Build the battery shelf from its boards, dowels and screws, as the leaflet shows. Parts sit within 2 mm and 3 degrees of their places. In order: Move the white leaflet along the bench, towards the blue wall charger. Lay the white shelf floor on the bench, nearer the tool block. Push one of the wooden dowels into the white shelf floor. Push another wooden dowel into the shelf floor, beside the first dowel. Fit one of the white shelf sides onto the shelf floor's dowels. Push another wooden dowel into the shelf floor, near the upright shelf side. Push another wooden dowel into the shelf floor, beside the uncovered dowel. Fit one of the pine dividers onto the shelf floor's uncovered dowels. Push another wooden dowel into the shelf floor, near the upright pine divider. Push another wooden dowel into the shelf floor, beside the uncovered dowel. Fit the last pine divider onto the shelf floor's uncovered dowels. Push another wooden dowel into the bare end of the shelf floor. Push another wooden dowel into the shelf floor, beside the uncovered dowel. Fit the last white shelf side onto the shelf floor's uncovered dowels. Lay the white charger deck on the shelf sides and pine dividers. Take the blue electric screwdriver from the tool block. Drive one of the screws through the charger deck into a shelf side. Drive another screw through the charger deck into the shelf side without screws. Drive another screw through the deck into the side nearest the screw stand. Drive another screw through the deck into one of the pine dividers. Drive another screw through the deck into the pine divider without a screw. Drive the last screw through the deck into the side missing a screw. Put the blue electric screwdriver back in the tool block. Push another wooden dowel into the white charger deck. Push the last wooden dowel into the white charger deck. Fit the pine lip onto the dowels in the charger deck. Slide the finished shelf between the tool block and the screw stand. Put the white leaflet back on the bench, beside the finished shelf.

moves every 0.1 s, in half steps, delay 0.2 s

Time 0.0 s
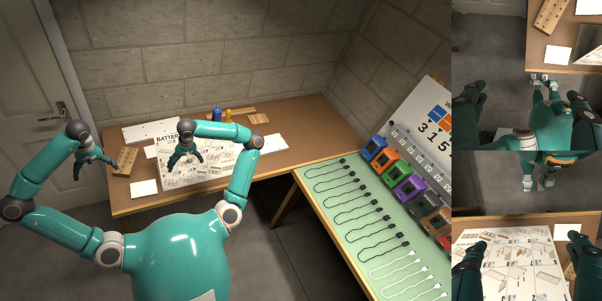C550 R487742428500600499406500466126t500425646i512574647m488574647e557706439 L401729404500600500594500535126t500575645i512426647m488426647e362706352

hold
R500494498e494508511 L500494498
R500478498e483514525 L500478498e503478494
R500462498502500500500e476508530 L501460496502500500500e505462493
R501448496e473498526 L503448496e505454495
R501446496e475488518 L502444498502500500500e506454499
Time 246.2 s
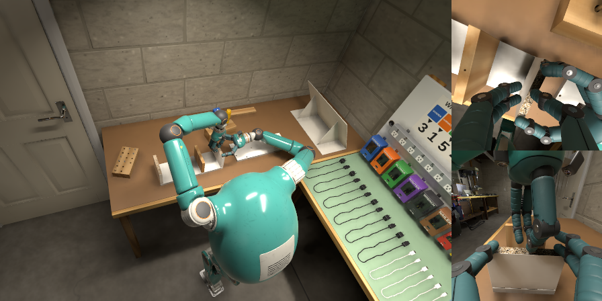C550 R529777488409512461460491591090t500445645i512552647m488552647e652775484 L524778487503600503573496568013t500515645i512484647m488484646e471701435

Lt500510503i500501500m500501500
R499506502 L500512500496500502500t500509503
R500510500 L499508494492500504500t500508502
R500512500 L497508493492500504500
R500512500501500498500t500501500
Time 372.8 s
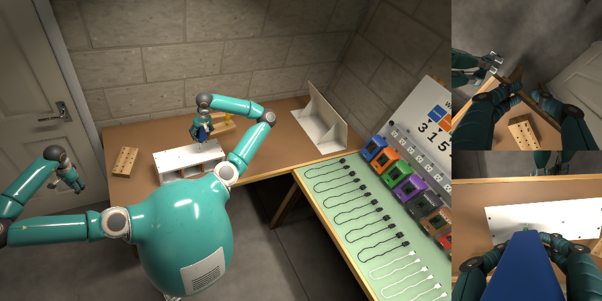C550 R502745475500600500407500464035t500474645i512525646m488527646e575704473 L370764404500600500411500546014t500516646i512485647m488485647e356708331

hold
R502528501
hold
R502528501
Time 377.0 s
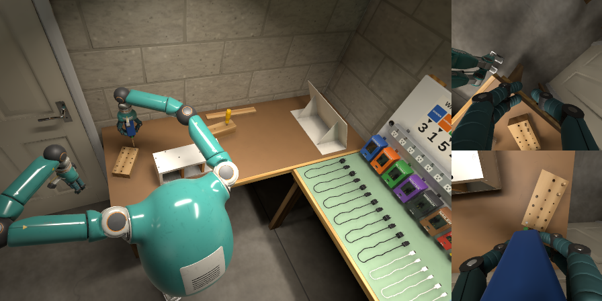C550 R411760489500600499406500466035t500474645i512525647m488527646e484710474 L370764404500600500411500546014t500516646i512485647m488485647e356708331

R502524497
R501518498
R500516500
R500516500
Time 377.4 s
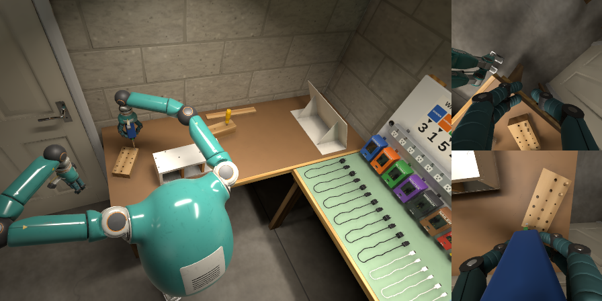C550 R412764488500600500406500466035t500474645i512525646m488527646e485712476 L370764404500600500411500546014t500516646i512485647m488485647e356708331

R500516500498498499500
hold
hold
hold
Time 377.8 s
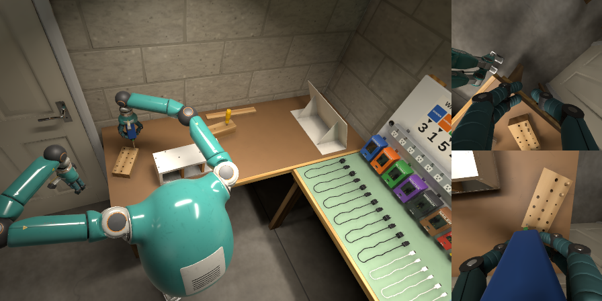C550 R412764488500600499406500466035t500474645i512525646m488527646e485713476 L370764404500600500411500546014t500516646i512485647m488485647e356708331

hold
hold
R500504500
R500494500
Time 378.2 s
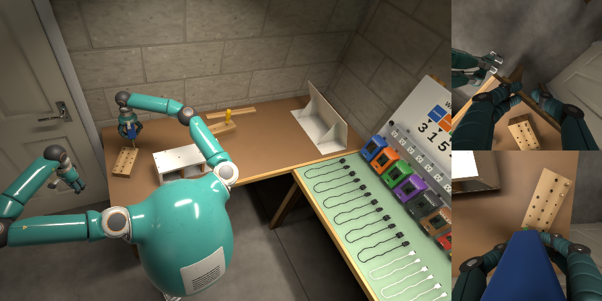C550 R412764488500600499406500466035t500474645i512525646m488527646e485713476 L370764404500600500411500546014t500516646i512485647m488485647e356708331

R500480500e497486493
R500466500e497480491
R500454500e495476487
R501450498e493476485
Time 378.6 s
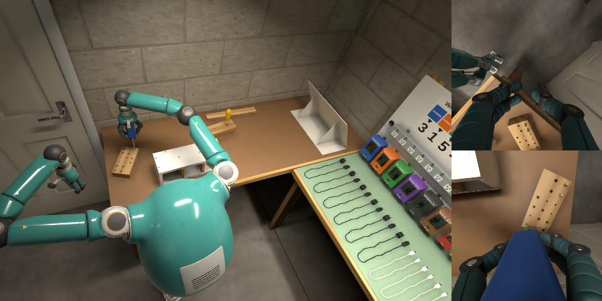C550 R412761488500600499406500466035t500474645i512525647m488527646e484711475 L370764405500600500411500546014t500516646i512485647m488485647e356709331

R500444500e493474483
R500444500
R500452500500502500500
R501466498
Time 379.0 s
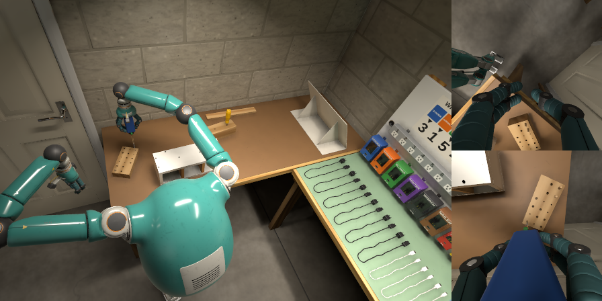C550 R412751488500600499406500465035t500474645i512525647m488527646e483707472 L370764404500600500411500546014t500516646i512485647m488485647e356708331

R501482498
hold
hold
hold
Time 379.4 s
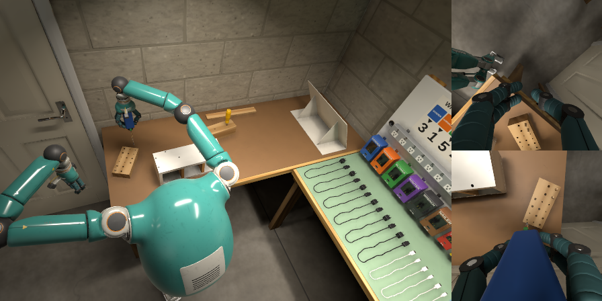C550 R412745488500600499406500466035t500474645i512525647m488527646e482704470 L370764404500600500411500546014t500516646i512485647m488485647e356708331

B500499501
B499496502
B498492504
R502498501 B497488506
B497484508
B496479510
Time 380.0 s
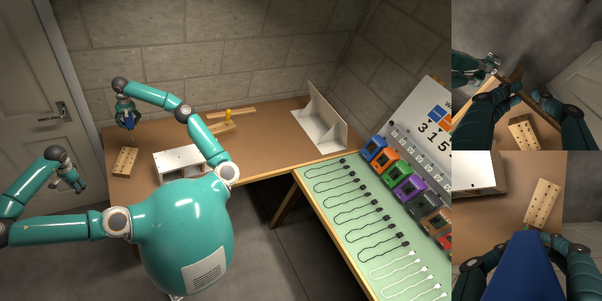C550 R413745488500600499406500465035t500474645i512525647m488527646e483704471 L372764404500600500411500546014t500516646i512485647m488485647e359708331

B495476512
B494473514
B494470516
B493467517
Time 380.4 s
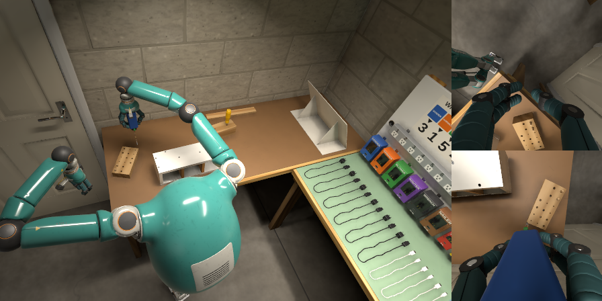C550 R417745489500600499407500463035t500474645i512525647m488527646e488704473 L378765404500600500410500543014t500516646i512485647m488485647e367708330

B493465518
B493464519
B493463519
B492462519
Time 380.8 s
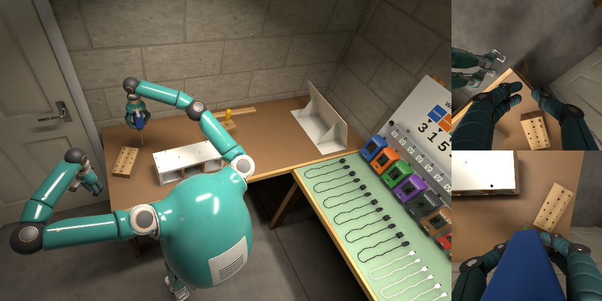C550 R425745489501600499409500458035t500474645i512525647m488527646e496704477 L390764402500600500408500539014t500516646i512485647m488485647e383708328

B492462520
B492462520
B492462519
B493464519
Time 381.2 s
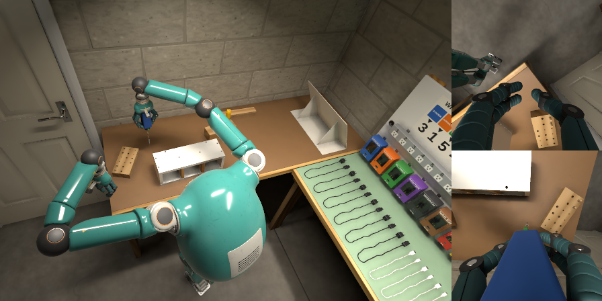C550 R434745491501600499412500453035t500474645i512525647m488527646e505704483 L404764402500600500406500533014t500516646i512485647m488485647e401708328

B493466518
B493467517
B494470515
B495473514
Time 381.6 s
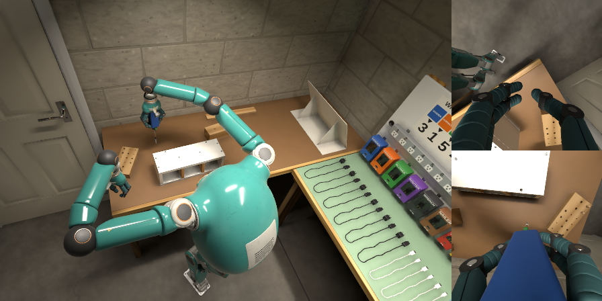C550 R443745493501600499415500447035t500474645i512525647m488527646e516704490 L419764403500600500404500527014t500516646i512485647m488485647e423708328

B495477512
B496480510
B496484509
B497488507
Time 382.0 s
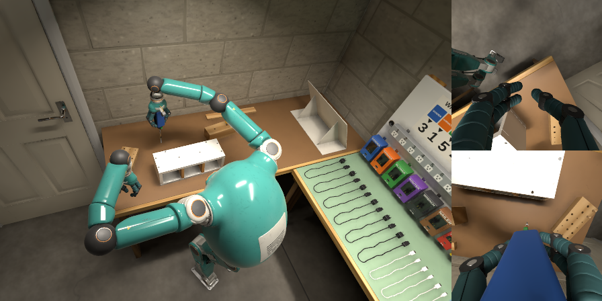C550 R449745495501600499417500444035t500474645i512525647m488527646e522704495 L429764404500600500403500523014t500516646i512485647m488485647e434708329

B498492504
B499496502
hold
hold
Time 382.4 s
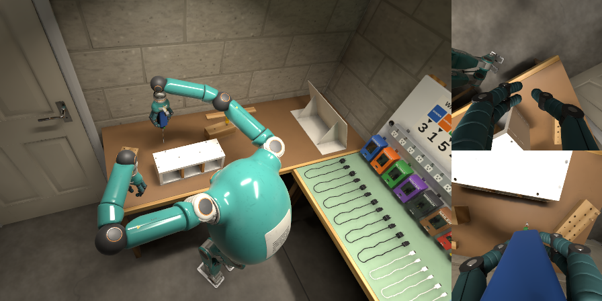C550 R452745496500600499418500443035t500474645i512525647m488527646e524704496 L433764404499600500402500521014t500516646i512485647m488485647e439708329

hold
hold
R525486495500502500500
R551474489500506500500
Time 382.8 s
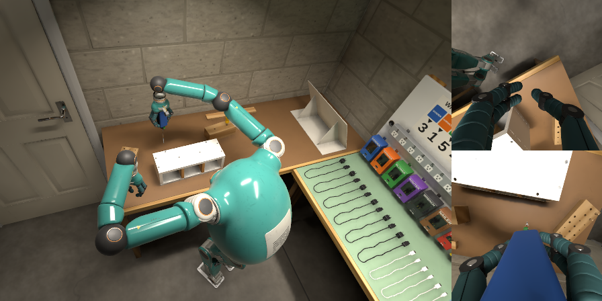C550 R451745495501600499418500442035t500474645i512525647m488527646e524704496 L433764404500600500402500521014t500516646i512485647m488485647e439708329

R575460484500508500500
R590452479498510501500
R597448479498510501500e581460547
R600450479499510498500e581462537
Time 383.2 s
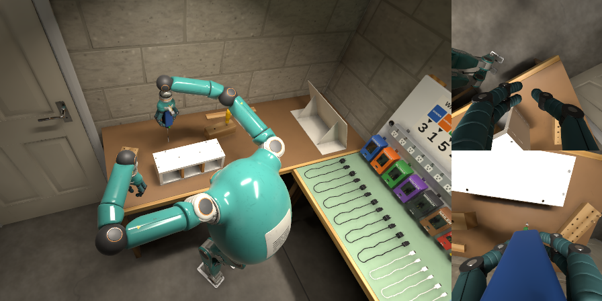C550 R463739493500600499416500446035t500474645i512525647m488527646e537698507 L433764404500600500402500521014t500516646i512485647m488485647e439708329

R603460476499510498500e581470534
R604474475499510498500e578478531
R607488475497510497500e580486530
R610494476499510498500e586488527
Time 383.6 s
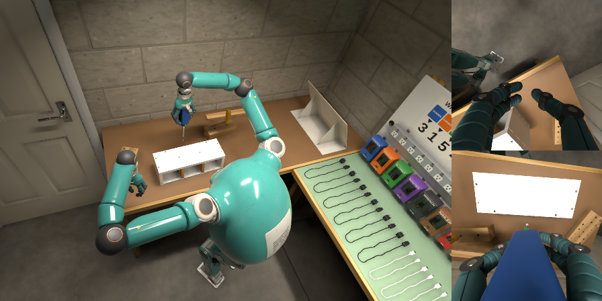C550 R482731489499600500412499452035t500474645i512525647m488527646e550692513 L433764404500600500402500521014t500516646i512485647m488485647e439708329

R610496476499510498500e589490522
R610496476499510498500e587492516
R606502477497510497500e583500514
R597504479499510498500e577500508
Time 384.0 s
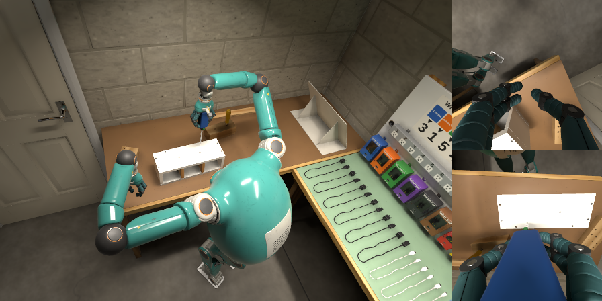C550 R509730483500600500409500459035t500474645i512525647m488527646e574690520 L433765404500600500402500521014t500516646i512485647m488485647e439708329

R574508482499508498500e562502505
R548506489
R523504494499502498500
hold
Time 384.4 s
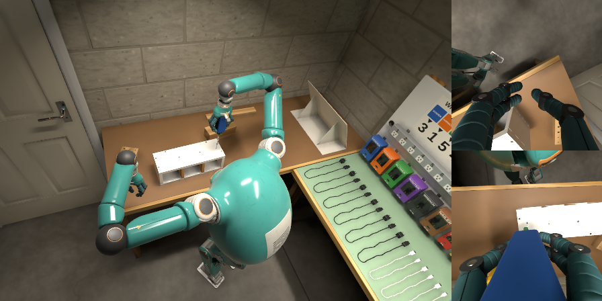C550 R526731479500600500406500465035t500474645i512525647m488527646e586690521 L433764404500600500402500521014t500516646i512485647m488485647e439708329

hold
R498496501499500498500
hold
R500498500
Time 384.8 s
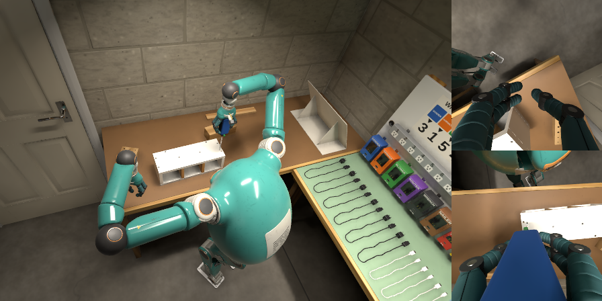C550 R529732479500600499406500466035t500474645i512525647m488527646e588690522 L433764404500600500402500521014t500516646i512485647m488485647e439708329

hold
hold
R508502504
R515508508
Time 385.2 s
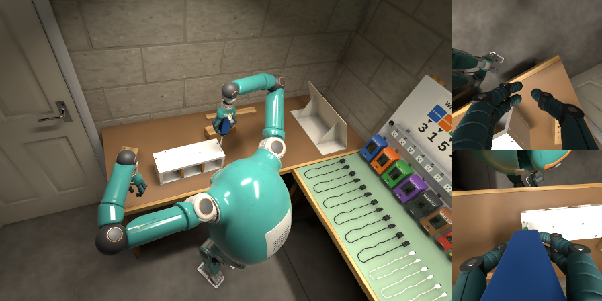C550 R529732479501600499406500466035t500474645i512525647m488527646e588690522 L433764404500600500402500521014t500516646i512485647m488485647e439708329

R515512508
R512514505
R505514503
R500514500
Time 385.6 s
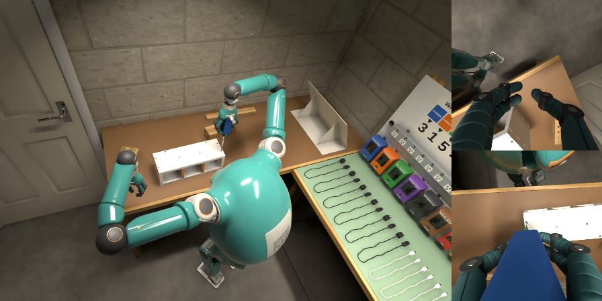C550 R532734480501600499406500466035t500474645i512525647m488527646e591691522 L433764404500600500402500521014t500516646i512485647m488485647e439708329

R499514498
R500514500
R500514500
R500514500
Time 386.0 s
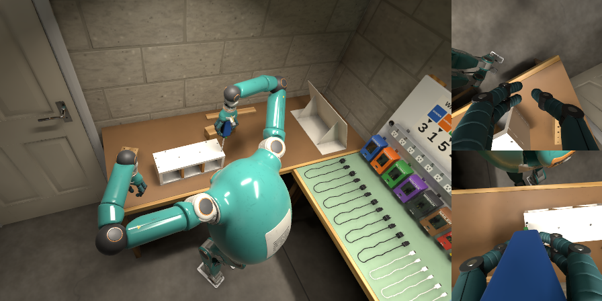C550 R532738480501600499406500466035t500474645i512525647m488527646e592693523 L433764404500600500402500521014t500516646i512485647m488485647e439708329

R500512500
R502510499
R502512499
R501512502
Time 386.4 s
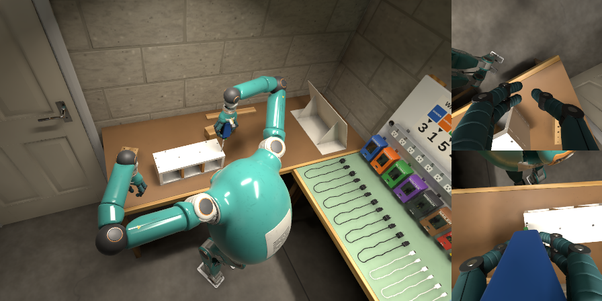C550 R532740480500600499406500466035t500474645i512525646m488527646e592694524 L433764404500600500402500521014t500516646i512485647m488485647e439708329

hold
R501512502
hold
hold
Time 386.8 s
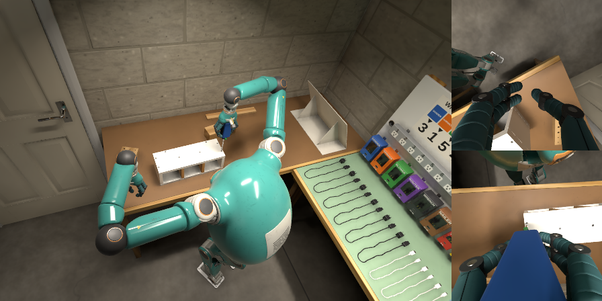C550 R532740480500600499406500466035t500474645i512525646m488527646e592694524 L433765403500600500402500521014t500516646i512485647m488485647e439708329

hold
R500512500
R500514500
R501516502
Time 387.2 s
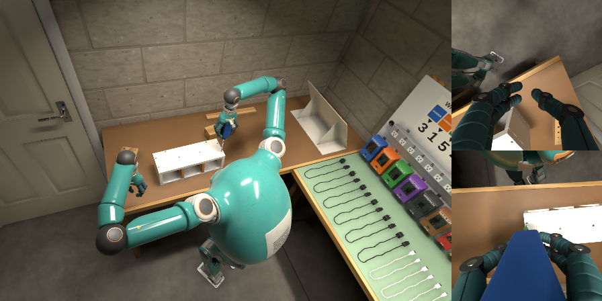C550 R532741480500600499406500466035t500474645i512525646m488527646e592694524 L433764404500600500402500521014t500516646i512485647m488485647e439708329

R501516502
R501518502
hold
R501520502
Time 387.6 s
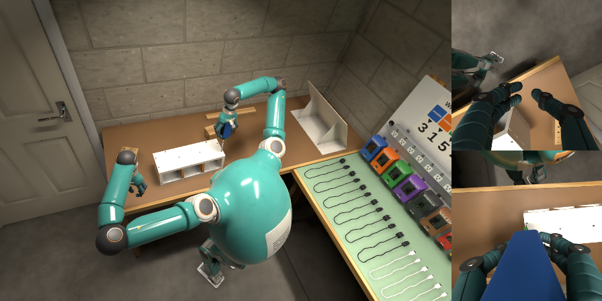C550 R532741480500600499406500466035t500474645i512525646m488527646e592694524 L433764403500600500402500521014t500516646i512485647m488485647e439708329

R501520502
R501522502
R501522502
hold
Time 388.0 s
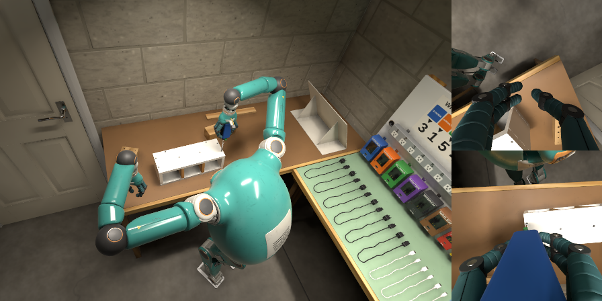C550 R532741480500600499406500466035t500474645i512525646m488527646e592694524 L433764403500600500402500521014t500516646i512485647m488485647e439708329

hold
hold
hold
hold
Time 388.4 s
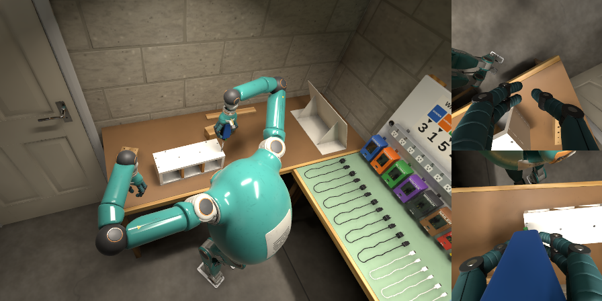C550 R532742480500600499406500465035t500474645i512525646m488527646e592694524 L433764403500600500402500521014t500516646i512485647m488485647e439708329

hold
R501518502
R501520502
hold
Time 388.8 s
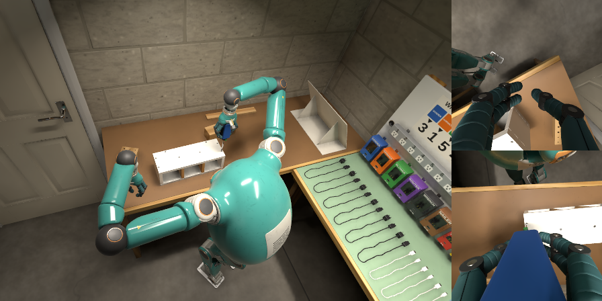C550 R532742480500600499406500465035t500474645i512525646m488527646e592695524 L433764403500600500402500521014t500516646i512485647m488485647e439708329

R500520500
R500522500
R501522502
R501522502
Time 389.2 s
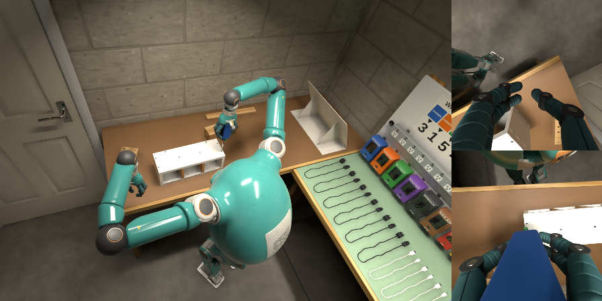C550 R532742480500600500406500465035t500474645i512525646m488527646e592695524 L433764403500600500402500521014t500516646i512485647m488485647e439708329

R501524502
R501524502
R501524502
R501526502
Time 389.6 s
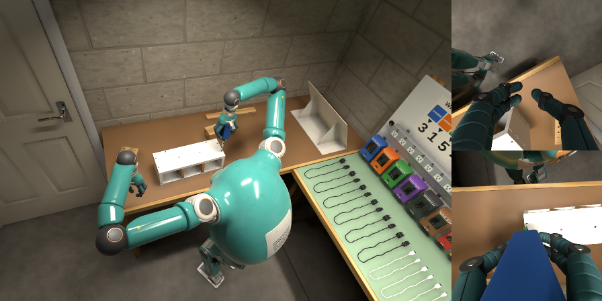C550 R532743480500600500406500465035t500474645i512525646m488527646e591695524 L433764403500600500402500521014t500516646i512485647m488485647e439708329

hold
R501526502
R501528502
hold
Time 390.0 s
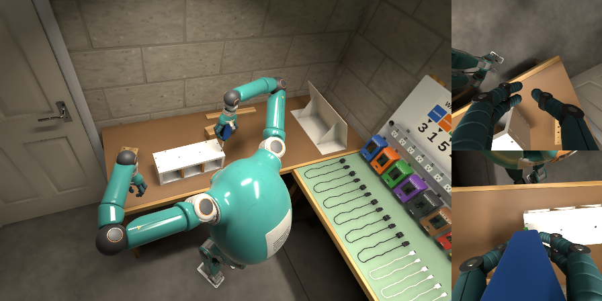C550 R532743480500600500406500465035t500474645i512525646m488527646e591695524 L433764403500600500402500521014t500516646i512485647m488485647e439708329

hold
hold
hold
hold
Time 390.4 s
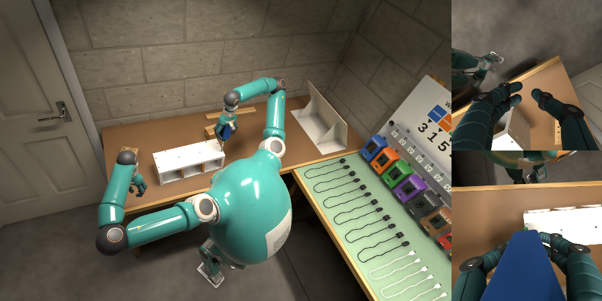C550 R532744480500600500406500465035t500474645i512525646m488527646e591695524 L433764403500600500402500521014t500516646i512485647m488485647e439708329

hold
R501526502
hold
hold
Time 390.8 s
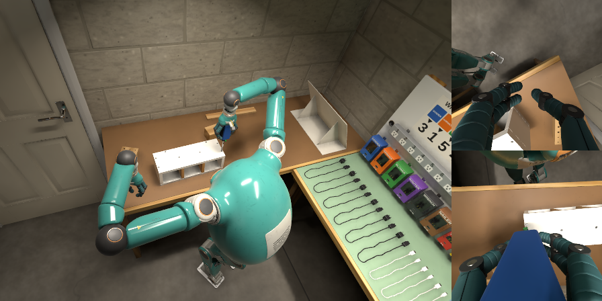C550 R532744480500600500406500465035t500474645i512525646m488527646e591695524 L433764403500600500402500521014t500516646i512485647m488485647e439708329

R501526502
hold
R501526502
hold
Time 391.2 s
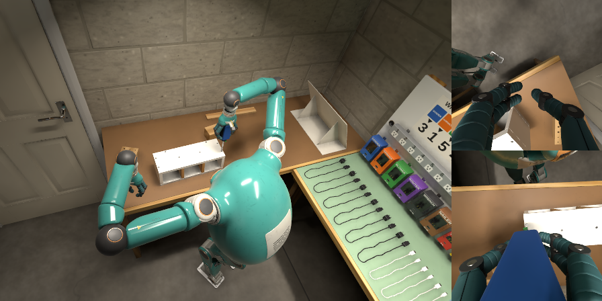C550 R532744480500600500406500465035t500474645i512525646m488527646e591695524 L433764403500600500402500521014t500516646i512485647m488485647e439708329

R501526502
hold
R501526502
hold
